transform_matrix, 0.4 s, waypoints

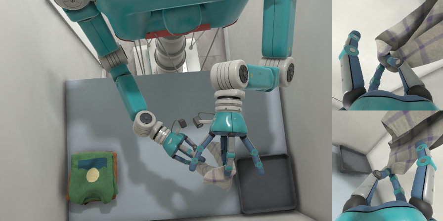R 543 -1 1063, 67 74 5, 74 -67 5, 0, tips 0 3 122, 76 0 121, 0 8 126, -75 0 122. L 554 25 1322, 98 -22 -1, -2 -1 -100, 0, tips 0 3 125, 75 0 122, 0 -9 125, -76 0 122. Base. Camera 482 -100 1932, -13 2 -99, 16 99 0
right matrix: -0.068 0.743 0.666 0.543 -0.009 -0.668 0.744 -0.001 0.998 0.045 0.052 1.063; gripper: 0.000; thumb: 0.000 0.003 0.122; index: 0.076 0.000 0.121; middle: 0.000 0.008 0.126; ring: -0.075 0.000 0.122
left matrix: -0.216 -0.016 0.976 0.554 -0.976 -0.006 -0.216 0.025 0.009 -1.000 -0.014 1.322; gripper: 0.000; thumb: 0.000 0.003 0.125; index: 0.075 0.000 0.122; middle: 0.000 -0.009 0.125; ring: -0.076 0.000 0.122
base: 0.000 0.000 0.000

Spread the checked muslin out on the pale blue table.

right matrix: -0.143 0.654 0.743 0.536 0.140 -0.730 0.669 -0.037 0.980 0.200 0.013 1.083; thumb: 0.000 0.033 0.092; middle: 0.000 -0.039 0.070; ring: -0.076 0.000 0.121
left matrix: -0.199 -0.060 0.978 0.570 -0.977 -0.064 -0.202 0.050 0.075 -0.996 -0.045 1.305; thumb: 0.000 -0.034 0.090; middle: 0.000 0.035 0.073; ring: -0.075 0.000 0.122
